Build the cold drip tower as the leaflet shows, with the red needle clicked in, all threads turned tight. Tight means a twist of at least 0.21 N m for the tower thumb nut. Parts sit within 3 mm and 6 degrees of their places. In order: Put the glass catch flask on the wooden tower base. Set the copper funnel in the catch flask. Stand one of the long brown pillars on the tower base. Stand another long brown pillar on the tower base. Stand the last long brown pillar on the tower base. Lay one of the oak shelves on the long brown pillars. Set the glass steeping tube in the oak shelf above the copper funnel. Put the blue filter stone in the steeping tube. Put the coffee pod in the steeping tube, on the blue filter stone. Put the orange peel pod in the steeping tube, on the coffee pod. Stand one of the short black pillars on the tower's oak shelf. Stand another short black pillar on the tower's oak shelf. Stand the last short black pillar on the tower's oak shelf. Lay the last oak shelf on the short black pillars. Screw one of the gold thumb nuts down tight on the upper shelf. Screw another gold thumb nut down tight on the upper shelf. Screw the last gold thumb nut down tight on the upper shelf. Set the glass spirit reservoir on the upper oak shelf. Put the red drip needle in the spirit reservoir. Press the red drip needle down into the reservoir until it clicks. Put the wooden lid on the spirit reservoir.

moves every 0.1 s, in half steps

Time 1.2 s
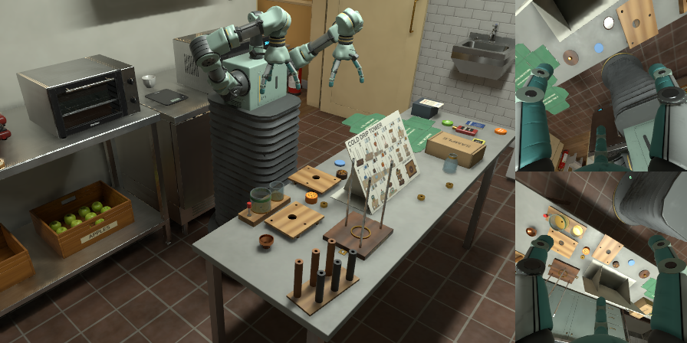C530 R519635651500600500566500575142t500418647i571541647m429541647e453601645 L590646699500600500433500425142t500582647i571459647m429459647e606604766

R499498504 L499498504t500499500i499500500m501500500
L499490504t500491500i492505500m508505500
L499478504t500488500i490506500m510506500
L500468503t500489500i490506500m510506500
R500496503 L500462503t500492500i491505500m509505500
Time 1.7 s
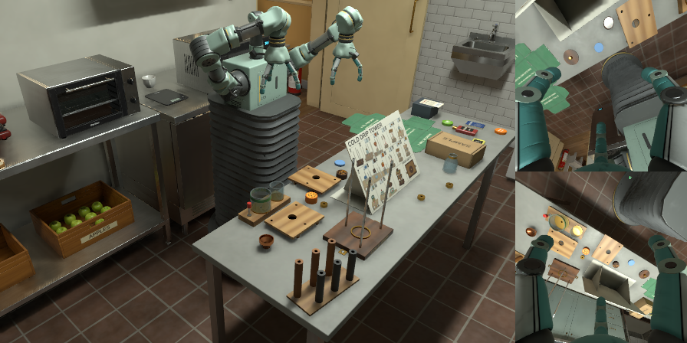C530 R519635651500600500566500575142t500418647i571541647m429541647e453601645 L590644699500600500433500425124t500570647i561465647m439465647e605603766

L499468504t500494500i490505500m510506500
Lt500495500i490505500m510505500
Lt500495500i491506500m509505500
Lt500493500i491506500m510506500
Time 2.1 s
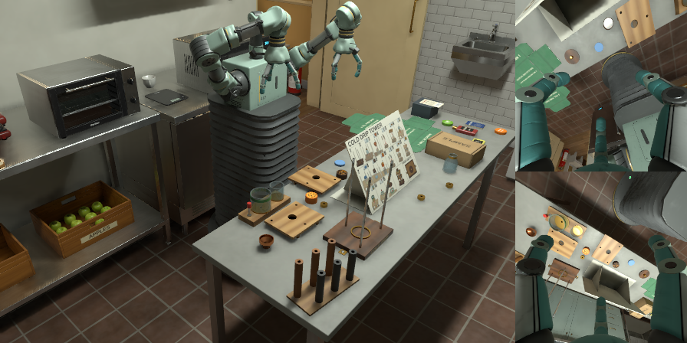C530 R519635651500600500566500575142t500418647i571541647m429541647e453601645 L590640699500600500433500425102t500563647i549471647m451471647e603601766

L500498503t500492500i490506500m510506500
Lt500492500i490506500m510506500
R499498504 Lt500492500i496502500m504502500
Lt500492500i496502500m504503500
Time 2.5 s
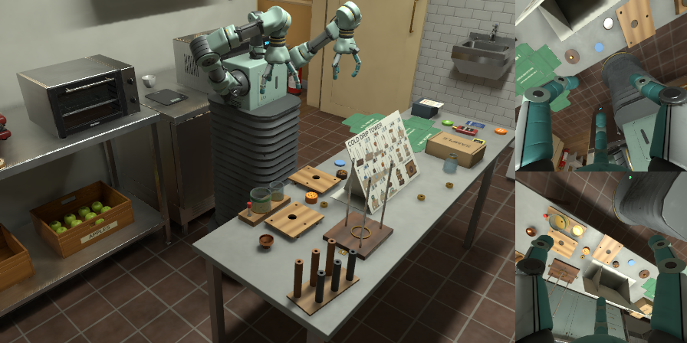C530 R519635651500600500566500575142t500418647i571541647m429541647e453601645 L590640699500600500433500425079t500553647i539478647m461478647e603601766

L499496504t500492500i497502500m503502500
L499496507t500500499
Lt500487498i482511495m518510495
Lt500495500i499500500m501500500
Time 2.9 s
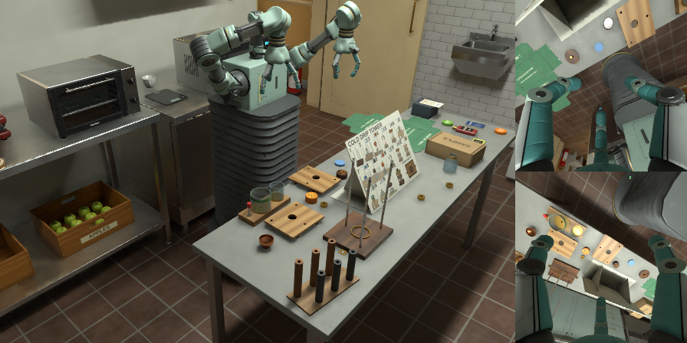C530 R519635651500600500566500575142t500418647i571541647m429541647e453601645 L590640700500600500433500425064t500545646i533481646m467481646e603600766

Lt500496500
hold
hold
B501500499
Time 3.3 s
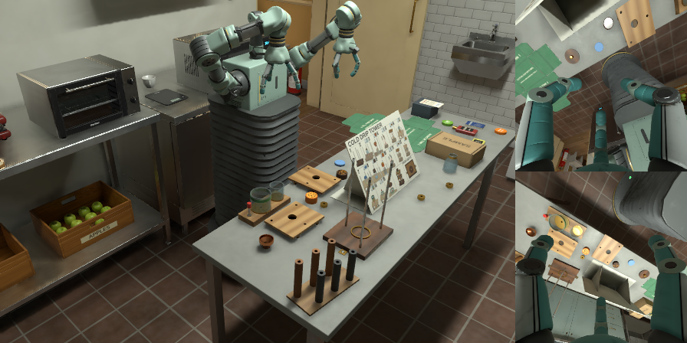C530 R519635651500600500566500575142t500418647i571541647m429541647e453601645 L590640700500600500433500425065t500541646i535479647m465480647e603600766

B505502490
B513506476
B522510460
B530512447
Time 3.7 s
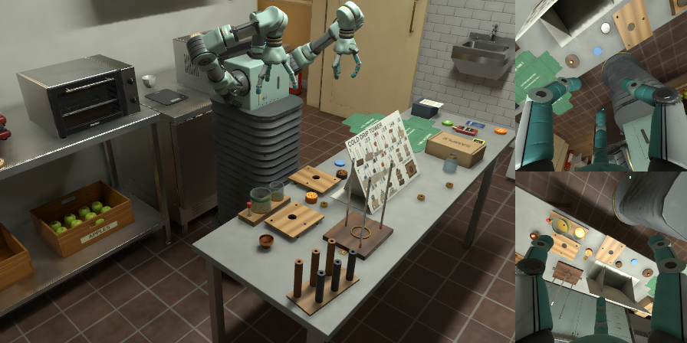C530 R515635648500600500571500570142t500418647i571541647m429541647e451601646 L590639692500600500429500430066t500541646i536479647m465479647e608601757

B535514438
B538515432
B539515430
B538514432
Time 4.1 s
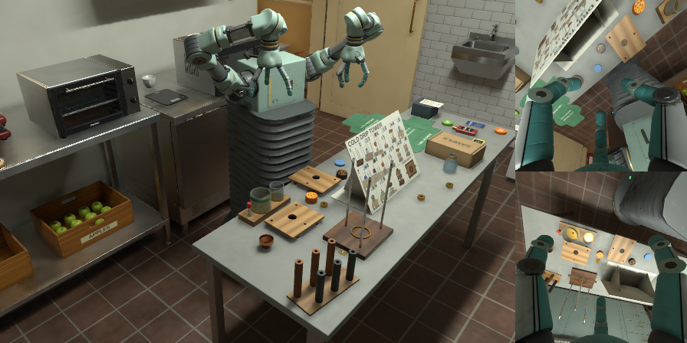C530 R510635639500600500584500555142t500418647i571541647m429541647e445601651 L592640667500600500416500446066t500541646i536479647m465479647e621601728

B534513438
B529511448
B521509461
B513506476
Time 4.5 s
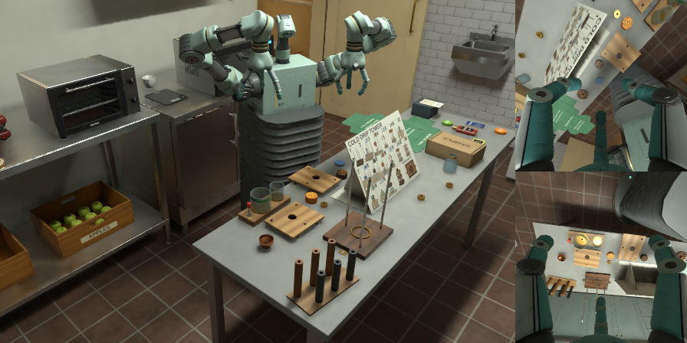C530 R503635633500600500591500541142t500418647i571541647m429541647e440601656 L588640648500600500408500460066t500541646i536479647m465479647e627600704

hold
hold
hold
hold
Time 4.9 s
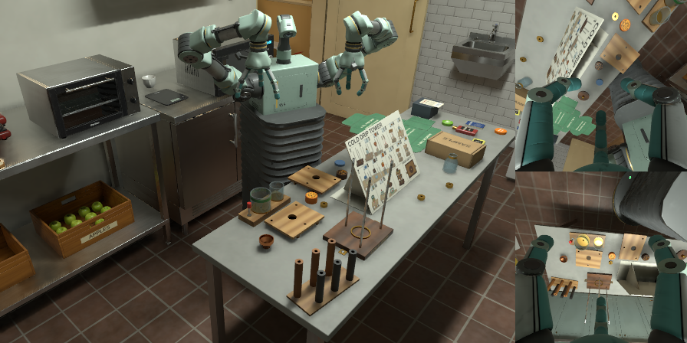C530 R501635634500600500592500539142t500418647i571541647m429541647e439601656 L587639647500600500408500461066t500541646i536479647m465479647e627600701

hold
hold
hold
hold
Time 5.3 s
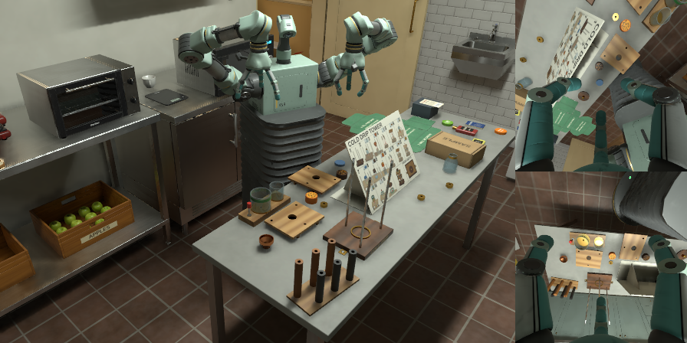C530 R502635632500600500592500539142t500418647i571541647m429541647e440601656 L587640646500600500408500461066t500541646i536479647m465479647e627600701

hold
L522508511500490500500
L549520513500476500500
L584536519500460500500
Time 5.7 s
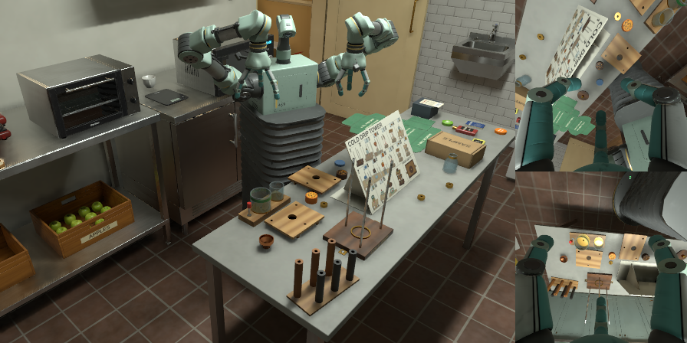C530 R501635633500600500592500539142t500418647i571541647m429541647e440601656 L590641647500600500410500457066t500541646i536479647m465479647e630601702

R504498501 L608544524500450500500
L623550531500442500500
L627552532500438500500
L629554534500436500500
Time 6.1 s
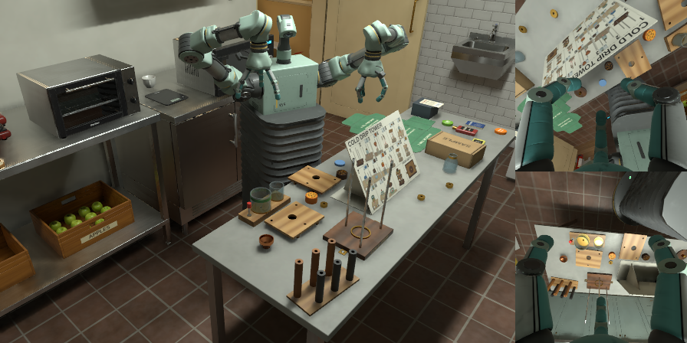C530 R502635633500600500592500539142t500418647i571541647m429541647e440601656 L609649652500600500428500431066t500541646i536479647m465479647e644608710

L627554532500436500500
L627554532500438500500
L629554531500438500500
L630554532501436498500
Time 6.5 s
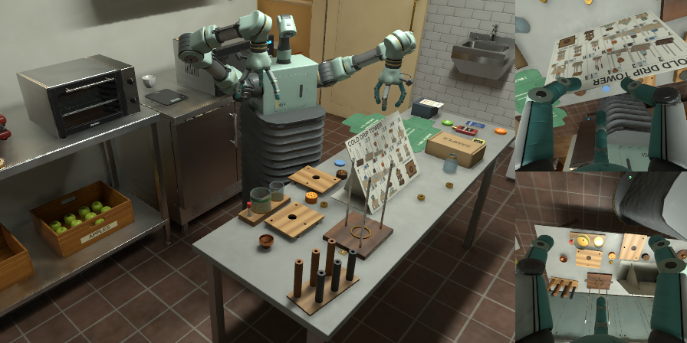C530 R502635633500600500592500539142t500418647i571541647m429541647e440601656 L630659657499600500458500409066t500541646i536479647m465479647e655616721

L630556532501436498500
L626558531501436498500
L623562531500438497500
L622566530498438499500
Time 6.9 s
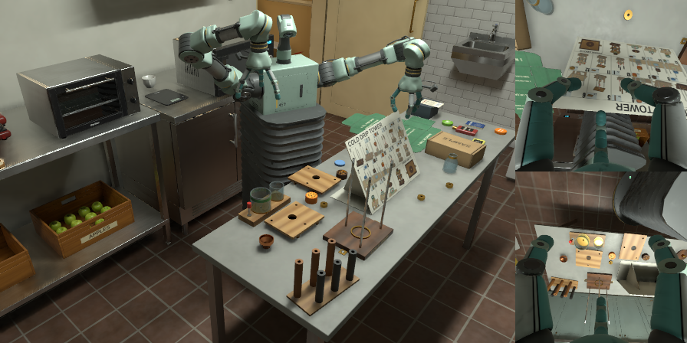C530 R502635633500600500592500539142t500418647i571541647m429541647e440601656 L652669662499600501494500400066t500541646i536479647m465479647e663624730

L619570530498436499500
L617576529500436500500
L613580528501436498500
L611582527501436498500
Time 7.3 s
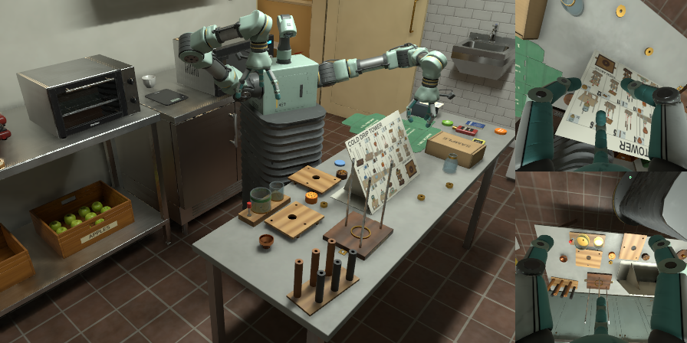C530 R502635633500600500592500539142t500418647i571541647m429541647e440601656 L672682666499600500531501405066t500541646i536479647m465479647e668634736

L609584527500438497500
L610584528498438499500
L610584528498438499500
L610584528498436499500
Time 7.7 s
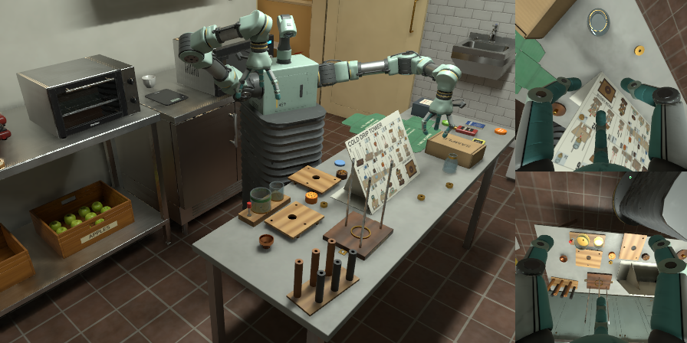C530 R502635633500600500592500539142t500418647i571541647m429541647e440601656 L691696671499600500563500422066t500541646i536479647m465479647e671642738

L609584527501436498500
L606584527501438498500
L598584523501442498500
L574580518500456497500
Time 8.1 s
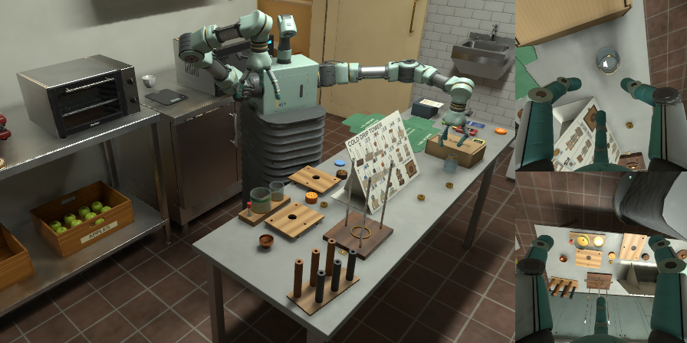C530 R502635633500600500592500539142t500418647i571541647m429541647e440601656 L709711675499600500586501449066t500541646i536479647m465479647e671651734

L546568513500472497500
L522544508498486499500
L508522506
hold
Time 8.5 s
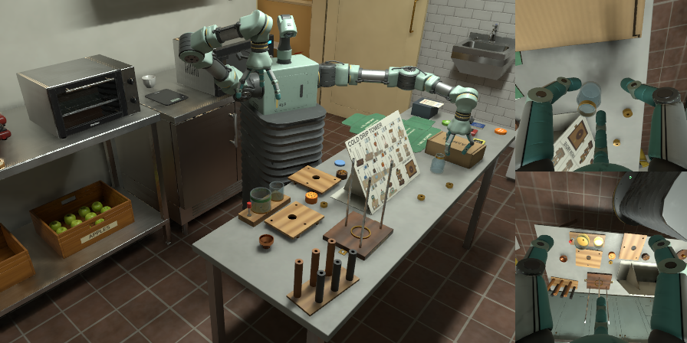C530 R502635633500600500592500539142t500418647i571541647m429541647e440601656 L716721677499600500592501461066t500541646i536479647m465479647e670656731

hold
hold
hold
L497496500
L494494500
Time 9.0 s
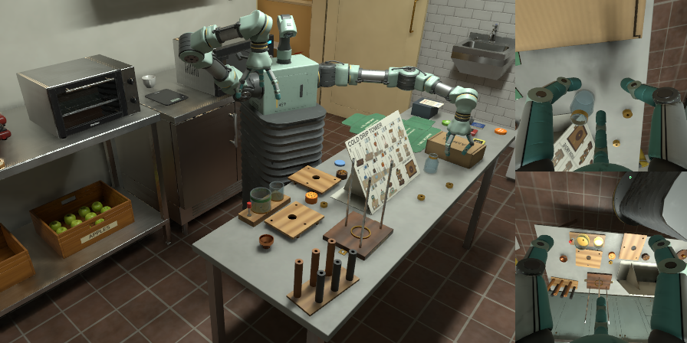C530 R502635633500600500592500539142t500418647i571541647m429541647e440601656 L716721677499600500592500461066t500541646i536479647m465479647e670656731

L486482501
L475472502
L448470503
L422478502501500498500
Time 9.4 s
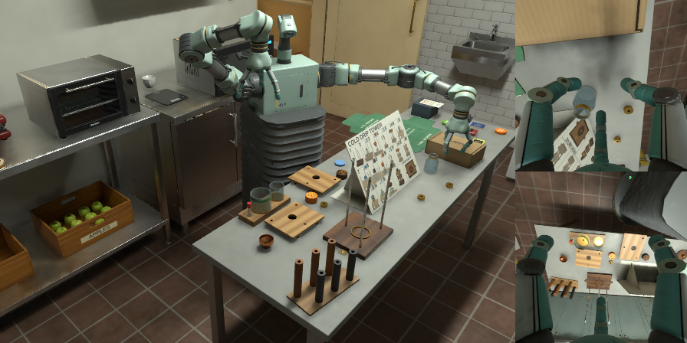C530 R502635633500600500592500539142t500418647i571541647m429541647e440601656 L712718677500600500592500461066t500541646i536479647m465479647e671655734

L401486502
L398496502
L419512502
L449524501500500500500
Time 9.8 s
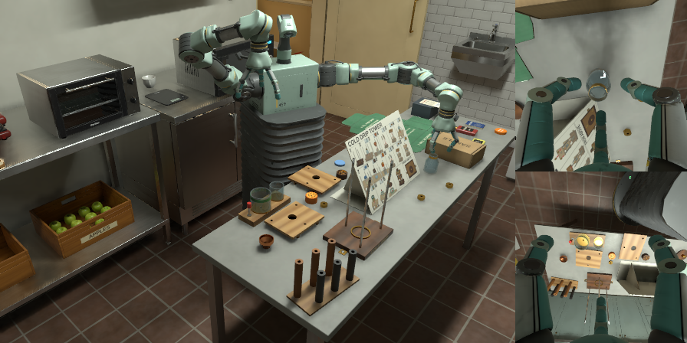C530 R502635633500600500592500539142t500418647i571541647m429541647e440601656 L697717676501600500592500461066t500541646i536479647m465479647e673654743

L473524501
hold
hold
hold
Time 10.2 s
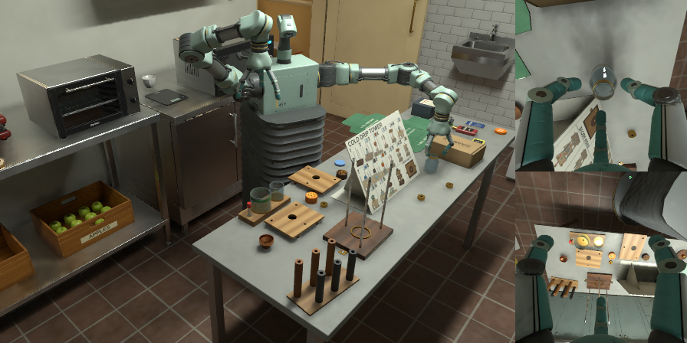C530 R502635633500600500592500539142t500418647i571541647m429541647e440601656 L694721676500600500592500461066t500541646i536479647m465479647e673656744

L497498503
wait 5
L496494499
hold
hold
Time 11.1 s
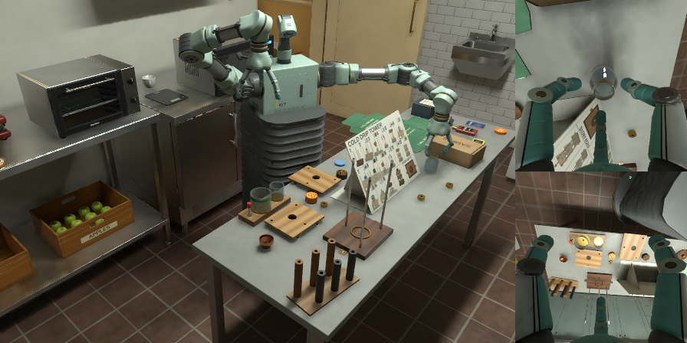C530 R502635633500600500592500539142t500418647i571541647m429541647e440601656 L694721676500600500592500461066t500541646i536479647m465479647e673656744

hold
hold
L495504496t500496501i495503500m505503500
L497512492
L497520492t500495500i495503500m505503500
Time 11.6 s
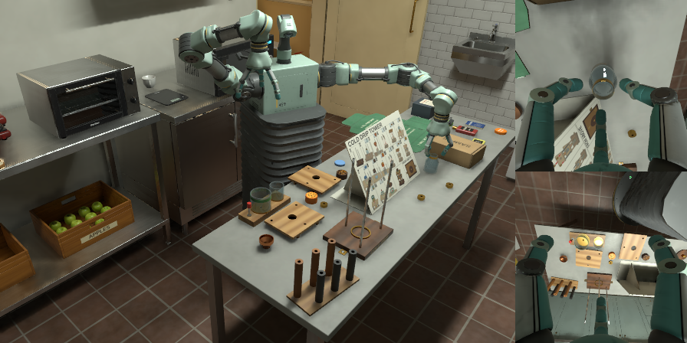C530 R502635633500600500592500539142t500418647i571541647m429541647e440601656 L693722676500600500592500461059t500538647i532481647m468481647e673656743

L497524495t500494500i495503500m505503500
L498522499497502500500t500494500i495503500m505503500
L497516500t500494500i495503500m505503500
L499508502t500494500i495503500m505503500
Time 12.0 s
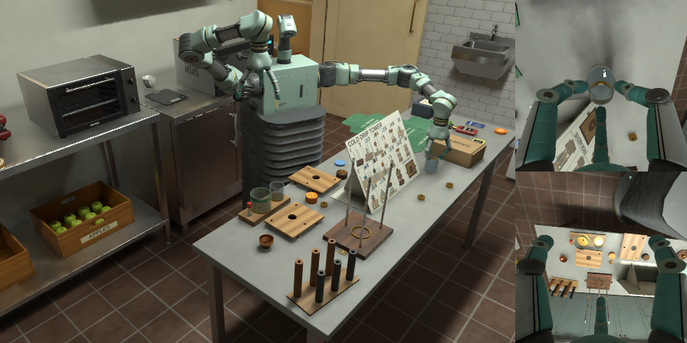C530 R502635633500600500592500539142t500418647i571541647m429541647e440601656 L693726675500600500592500461046t500531647i527484647m474484647e673658742

L499502502500500500500t500494500i495503500m505503500
L499498502t500494500i495503500m505503500
Lt500494500i495503500m505503500
Lt500499500i499501500m505503500
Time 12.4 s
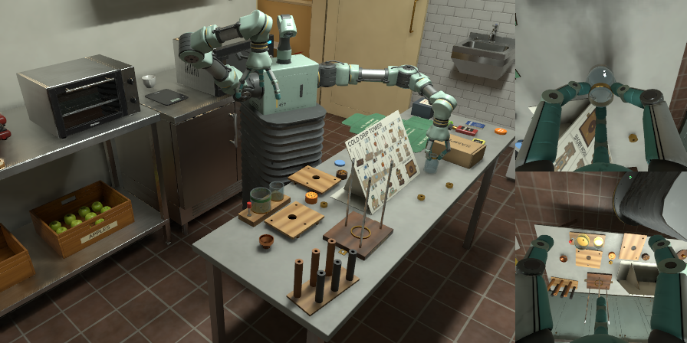C530 R502635633500600500592500539142t500418647i571541647m429541647e440601656 L694727675500600500592500461034t500525647i522487647m479488647e673658742

Lm505503499
Lt500495498i495504498
Lt500488496i487508494m510506495
Lt500485494i482510491m514508492
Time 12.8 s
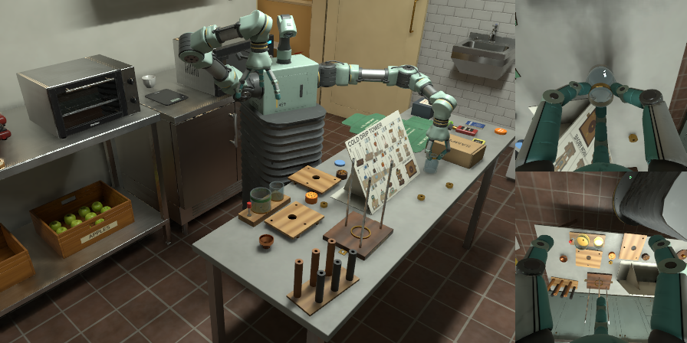C530 R502635633500600500592500539142t500418647i571541647m429541647e440601656 L694727675500600500592500461030t500524647i521487647m482489647e673658742

Li483510492
Lm514508493
L496492502
L496476502i485511493
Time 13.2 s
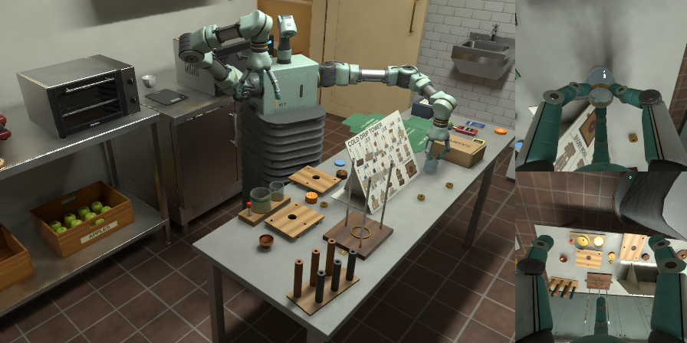C530 R502635633500600500592500539142t500418647i571541647m429541647e440601656 L693727675500600500592500461029t500523647i521487647m482489646e673658742

L497454500
L499424502
L499398502
L497380503t500486494i482512491m516510492
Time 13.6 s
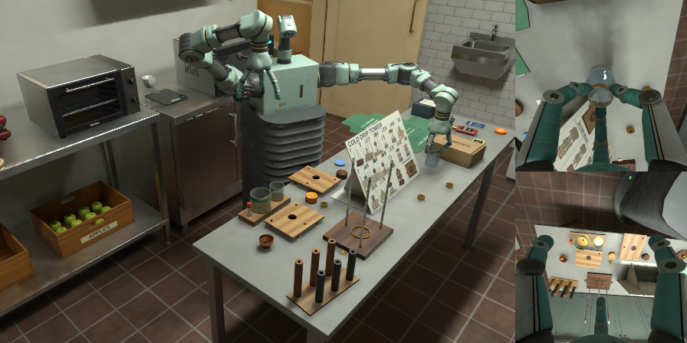C530 R502635633500600500592500539142t500418647i571541647m429541647e440601656 L694717675500600500592500460029t500523647i521487647m482489646e673654743

L496372502t500484493i480513489m518511490
L496370502t500483492i478514488m520512489
L497374500
L497392500
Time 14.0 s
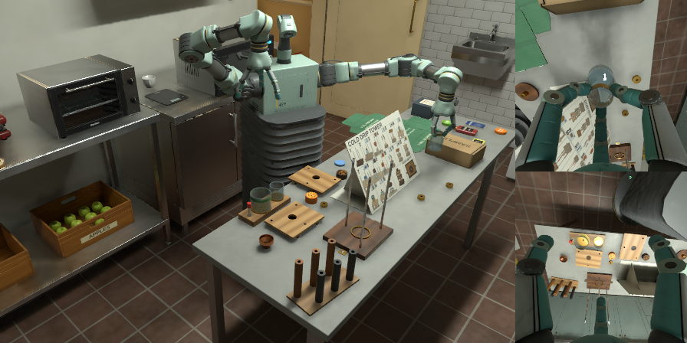C530 R502635633500600500592500539142t500418647i571541647m429541647e440601656 L693696675500600499592500460029t500523646i520487647m482489646e671644742

L496414502
L497446503
hold
hold
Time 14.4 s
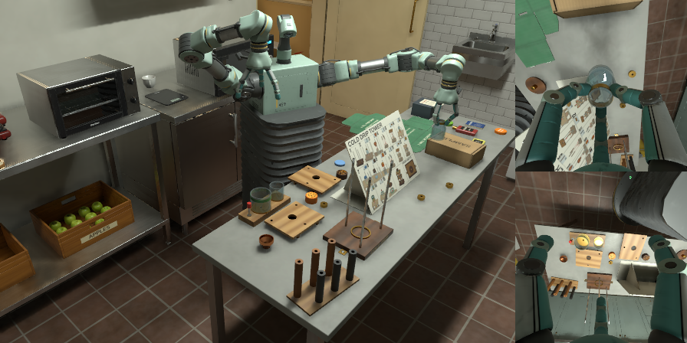C530 R502635633500600500592500539142t500418647i571541647m429541647e440601656 L693685675500600500592500460029t500523646i520487647m482489646e670639741

hold
hold
R497496503 L496494502
R497486503e505488497 L496484502e498486493
R497474503e504474495 L496470502e498472493
